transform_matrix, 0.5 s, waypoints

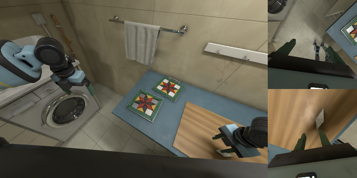R 285 -409 846, 1 0 -100, -98 -19 -1, 45. L 432 286 1011, 0 0 -100, 0 -100 0, 110. Base. Camera 171 5 1353, 66 4 -75, 7 -100 0
right matrix: 0.187 -0.982 0.010 0.285 -0.982 -0.187 -0.001 -0.409 0.003 -0.009 -1.000 0.846; gripper: 0.045
left matrix: 1.000 0.000 0.000 0.432 0.000 -1.000 -0.001 0.286 0.000 0.001 -1.000 1.011; gripper: 0.110
base: 0.000 0.000 0.000

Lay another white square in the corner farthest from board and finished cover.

right matrix: -0.096 -0.995 0.005 0.230 -0.995 0.095 -0.008 -0.515 0.008 -0.006 -1.000 0.846
